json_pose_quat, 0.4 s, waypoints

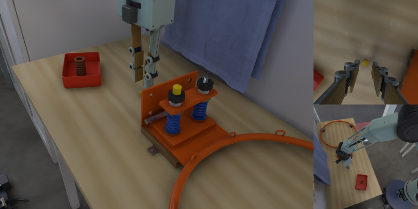R 495 722 70, 0 -1 -100, 99 13 0, 33. Camera 1007 358 465, -61 50 -62, 60 80 5
{"arm": {"position": [0.495, 0.722, 0.070], "rotation": [0.005, 0.658, 0.753, -0.004], "gripper": 0.033}}

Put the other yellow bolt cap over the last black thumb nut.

{"arm": {"position": [0.494, 0.722, 0.029], "rotation": [0.001, 0.658, 0.753, -0.001]}}
